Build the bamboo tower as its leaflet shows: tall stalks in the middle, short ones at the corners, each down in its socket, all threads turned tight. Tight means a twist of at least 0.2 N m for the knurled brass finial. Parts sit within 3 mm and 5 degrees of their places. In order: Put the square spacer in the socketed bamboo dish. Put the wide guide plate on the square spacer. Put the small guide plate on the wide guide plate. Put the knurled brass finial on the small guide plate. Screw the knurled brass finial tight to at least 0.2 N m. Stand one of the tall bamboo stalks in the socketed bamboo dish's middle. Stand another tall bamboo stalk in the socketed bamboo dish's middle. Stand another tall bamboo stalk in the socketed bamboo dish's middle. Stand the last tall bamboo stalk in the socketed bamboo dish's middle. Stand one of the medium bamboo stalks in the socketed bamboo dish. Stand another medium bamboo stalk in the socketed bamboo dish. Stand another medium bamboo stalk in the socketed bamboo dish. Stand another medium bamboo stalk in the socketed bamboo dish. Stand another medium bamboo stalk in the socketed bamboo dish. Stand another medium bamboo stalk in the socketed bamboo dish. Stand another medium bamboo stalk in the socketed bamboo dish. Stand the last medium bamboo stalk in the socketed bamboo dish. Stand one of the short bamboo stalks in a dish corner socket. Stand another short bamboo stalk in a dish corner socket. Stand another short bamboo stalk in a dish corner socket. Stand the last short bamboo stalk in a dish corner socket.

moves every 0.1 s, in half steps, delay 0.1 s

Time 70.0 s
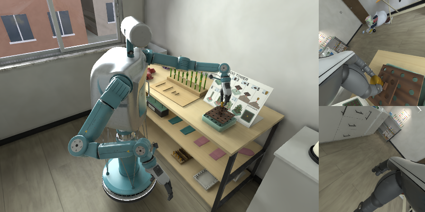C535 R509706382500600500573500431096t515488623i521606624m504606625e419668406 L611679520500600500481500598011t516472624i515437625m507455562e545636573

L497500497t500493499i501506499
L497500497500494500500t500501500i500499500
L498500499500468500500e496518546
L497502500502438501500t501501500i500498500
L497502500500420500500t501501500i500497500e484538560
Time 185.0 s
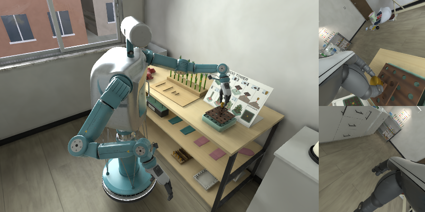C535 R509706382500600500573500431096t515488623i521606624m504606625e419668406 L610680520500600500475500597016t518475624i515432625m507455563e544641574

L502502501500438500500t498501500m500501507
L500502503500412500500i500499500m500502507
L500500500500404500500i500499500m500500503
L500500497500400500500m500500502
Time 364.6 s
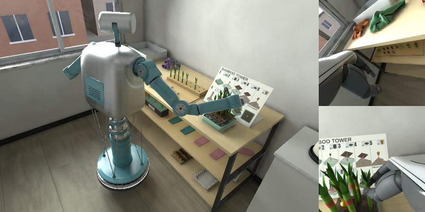C535 R622674510488570570598496521001t516535624i516556625m506545563e537662478 L380705682500600500494500400013t515473624i515433625m506457574e334670601

R500510500
R502512501
R502512501
R500512500
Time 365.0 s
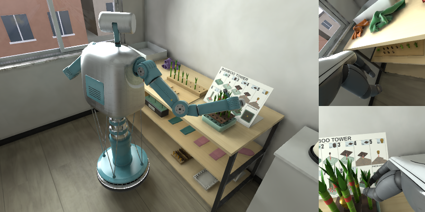C535 R622676510488570571598496521001t516535624i516556625m507545563e536663478 L380705682500600500494500400013t515473624i515433625m506457574e334670601

R499512502499500502500
R500512503
R502512501499500502500
R502512501
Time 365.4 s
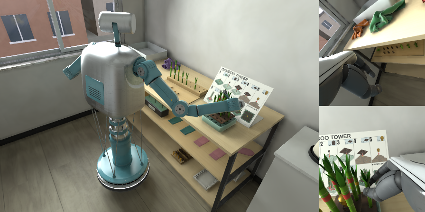C535 R622679510487570570598497521001t516535624i516556625m507545563e536663479 L380705682500600500494500400013t515473624i515433625m506457574e334670601

R502510501499500502500
R502510501
hold
hold
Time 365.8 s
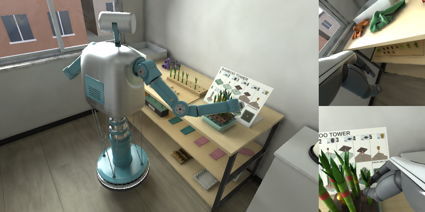C535 R622681511487570570598498521001t516535624i516556625m507545563e536664479 L380705682500600500494500400013t515473624i515433625m506457574e334670601

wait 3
Rt500509497i501492497
Rt500503499i500497499
Rt500499500i500501500
Ri500501500
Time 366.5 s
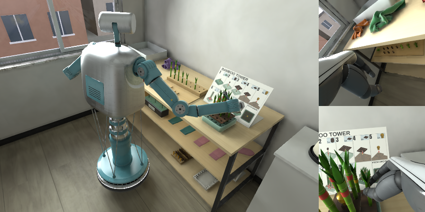C535 R623681511487570570598498521002t516535624i516557625m507545563e536664479 L380705682500600500494500400013t515473624i515433625m506457574e334670601

Rt500498500i500502500
Rt500498500i500502500
Rt500495500i499506500m500500501
Rt500494500i499507500m500498504
Rt500496500m500499503
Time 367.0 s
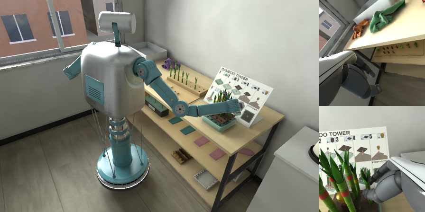C535 R622681511487571570598498521006t515531624i516560626m507545563e536664479 L380705682500600500494500400013t515473624i515433625m506457574e334670601

Rm500499507
R500498500m500500504
R502492491
R505482478m500500502
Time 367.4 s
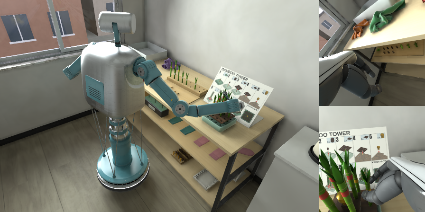C535 R623681511487570570598498521012t515528624i515566626m507543570e536664479 L380705682500600500494500400013t515473624i515433625m506457574e334670601

R507468464500498500500
R506454455m500500502
R496432461500496500500m500500502
R482412475500494500500m500500502
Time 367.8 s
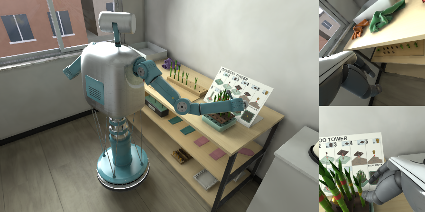C535 R624673503486570570598497522012t515527624i515566626m507543572e539658477 L380705682500600500494500400013t515473624i515433625m506457574e334670601

R467404499500492500500m499500502
R457406524499490502500
R451422550499490502500
R447440570500490500500
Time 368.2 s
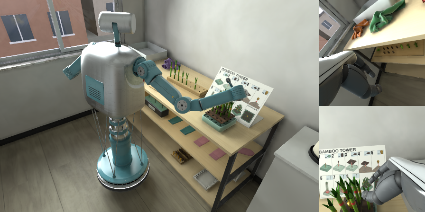C535 R616653504482571568596498528012t515527624i515566626m506543573e539653474 L380705682500600500494500400013t515473624i515433625m506457574e334670601

R447468586500488500500
R451488597502488501500
R454504602502488501500e490526510
R456512604502488501500
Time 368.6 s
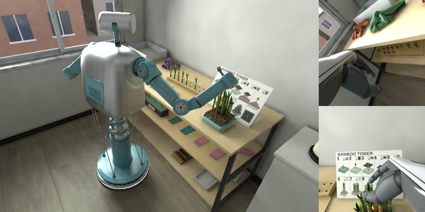C535 R605647523477571566594498535012t515527624i515566626m506543574e537658475 L380705682500600500494500400013t515473624i515433625m506457574e334670601

R456518604502490501500
R456520604502490501500
R457520605502488501500
R460518605503488500500
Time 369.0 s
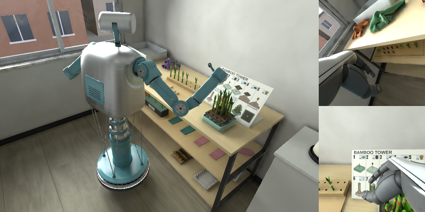C535 R595651544471571564591499542012t515527624i515566626m506543574e536662477 L380705682500600500494500400013t515473624i515433625m506457574e334670601

R462516606503490500500
R462516606502490501500
R463516607502488501500
R465518606501488498500
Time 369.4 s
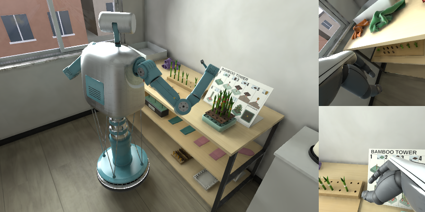C535 R586654566466571562587499550012t515527624i515566626m506543574e538663482 L380705682500600500494500400013t515473624i515433625m506457574e334670601

R466518607501488498500
R463518607502486501500
R465518608502486501500
R466518607500486500500
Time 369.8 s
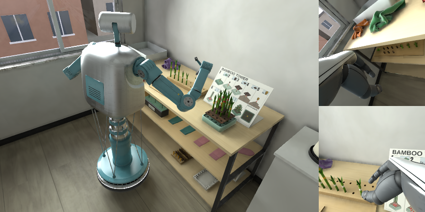C535 R577658588459571558581499558012t515527624i515566626m506543574e544662491 L380705682500600500494500400013t515473624i515433625m506457574e334670601

R468520608500486500500
R468520608501486498500
R469522609501486498500
R471522611500484500500
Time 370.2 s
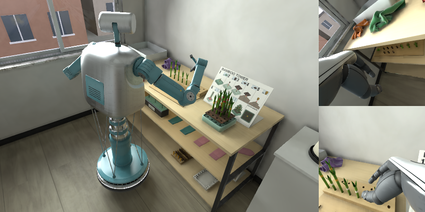C535 R570662611454571553575500566012t515527624i515566626m506543574e548664508 L380705682500600500494500400013t515473624i515433625m506457574e334670601

R473522610500484500500
R475526609501486498500
R474532603501488498500
R472536596500488500500
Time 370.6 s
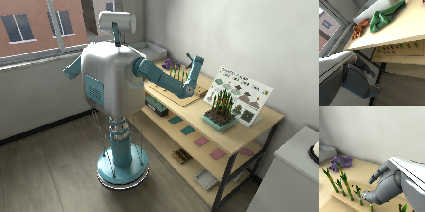C535 R564667633448571547567500574012t515527624i515566626m506543574e547665529 L380705682500600500494500400013t515473624i515433625m506457574e334670601

R471536579500490500500
R470534561501494498500
R475528539501498498500
R482520522
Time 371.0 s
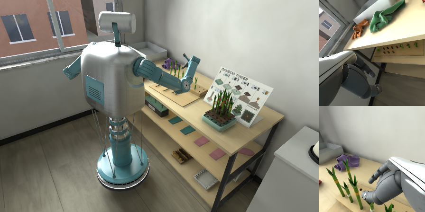C535 R557674648444571544562500579012t515527624i515566626m506543574e543664544 L380705682500600500494500400013t515473624i515433625m506457574e334670601

R491512511500500500500
hold
R500500500
hold
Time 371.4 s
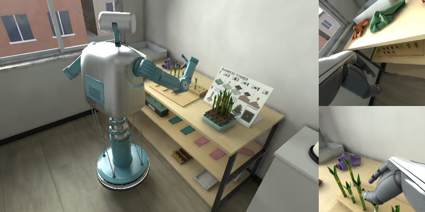C535 R555676650444571544562500579012t515527624i515566626m506543574e541665546 L380705682500600500494500400013t515473624i515433625m506457574e334670601

R499502502
R488512508
R476524516
R472528518
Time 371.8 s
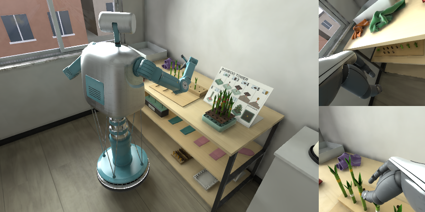C535 R554678651444571544562500579012t515527624i515566626m506543574e540665546 L380705682500600500494500400013t515473624i515433625m506457574e334670601

R477524515
R487514510
hold
hold
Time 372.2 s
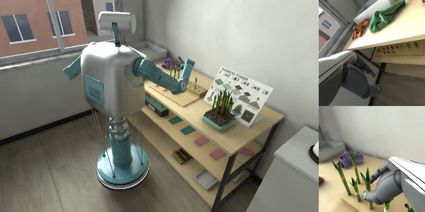C535 R550682654444571544562500579012t515527624i515566626m506543574e538668547 L380705682500600500494500400013t515473624i515433625m506457574e334670601

hold
Rt500505500i501494500
hold
Ri500494500
R501500498t500504500i500494500
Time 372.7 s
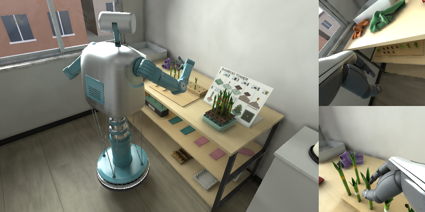C535 R550682654444571544562500579006t515531624i516562626m506543574e538668548 L380705682500600500494500400013t515473624i515433625m506457574e334670601

Rt500504500i500494500
Rt500504500i501494500
Rt500501500i501497499
Rt500506498i501493497m500500499
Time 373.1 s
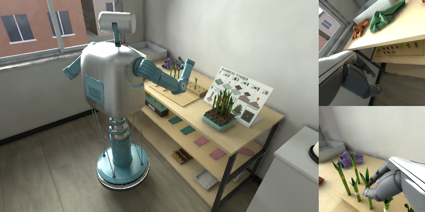C535 R550682654444571544562500579002t516533625i516557627m506543574e538668547 L380705682500600500494500400013t515473624i515433625m506457574e334670601

Rt500510497i501490496m501500497
Rt501512496i502489496
Rt501512496i502489496m500500497
Rm500500497
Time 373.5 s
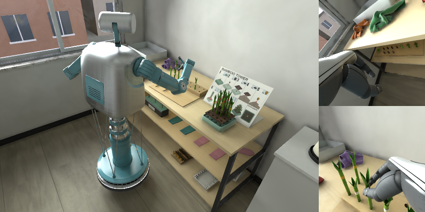C535 R550682654444571544562500579000t516534624i516556625m507543571e538668547 L380705682500600500494500400013t515473624i515433625m506457574e334670601

Rm500500497
Rm500500497
hold
Rm500500497
R500492500
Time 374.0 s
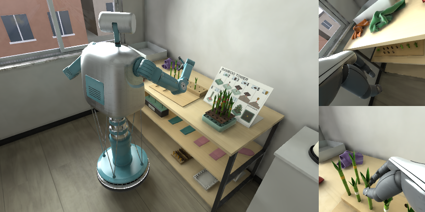C535 R550682654444571544562500579000t516534624i516556625m506544567e538668547 L380705682500600500494500400013t515473624i515433625m506457574e334670601

R500480500
R500462500m500501498
R501444498
R498434483501504498500
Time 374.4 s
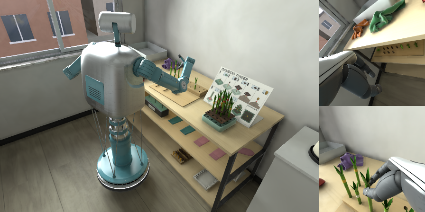C535 R550676654444571544562500579001t516534624i516556625m506544565e538666548 L380705682500600500494500400013t515473624i515433625m506457574e334670601

R490436450503510497500
R488454417505518497500
R500474399508522496500
R517490392508522496500
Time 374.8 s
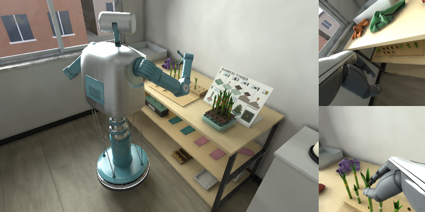C535 R549665642451571551569496572001t516535624i516556625m506545564e542667540 L380705682500600500494500400013t515473624i515433625m506457574e334670601

R530500392508524496500
R538504394508524496500
R546504398508526496500
R549502397507526498500
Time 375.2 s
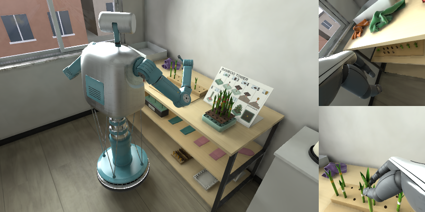C535 R556664620464568563581489558001t516535624i516556625m506545564e541673517 L380705682500600500494500400013t515473624i515433625m506457574e334670601

R549500397507528498500
R546498398507528501500
R544496396507528501500e458504419
R543492395504528501500e455504426
